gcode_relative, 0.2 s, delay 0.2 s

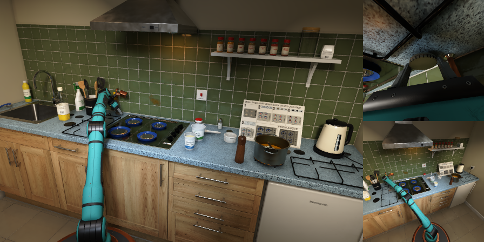R 860 709 30, 54 -9 -84, 17 98 0, 66. Base. Camera -440 -897 720, 77 53 -36, 58 -81 3

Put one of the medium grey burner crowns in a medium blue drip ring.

G91 G1 X-12.8 Y-21.1 Z35.8 A0.0 B0.0 C0.0 S56.7
